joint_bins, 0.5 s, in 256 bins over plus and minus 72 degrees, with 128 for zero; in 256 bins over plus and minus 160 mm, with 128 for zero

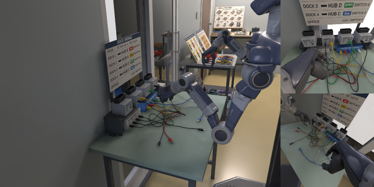R joints 84 63 -49 109 99 -100 3, 364 -300 274, -16 34 -93, 91 42 0, 15, tips 15 26 124, 16 68 125, 7 44 74, -10 41 66, -21 39 60. L joints 18 26 -26 111 22 -85 43, 524 89 173, 12 -55 -82, -98 -21 0, 12, tips 15 -28 124, 15 -66 125, 7 -43 74, -10 -40 66, -22 -40 59. Torso joints 552. Base. Camera 113 1240 714, 42 -83 -38, -90 -43 -6

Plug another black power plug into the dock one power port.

128 128 128 128 128 128 128 40 128 128 128 128 128 128 128 128 128 128 128 128 128 128 128 140 133 133 117 180 109 75 33 128 128 128 128 128 128 128 128 128 128 128 128 128 128 128 128 128 128 128
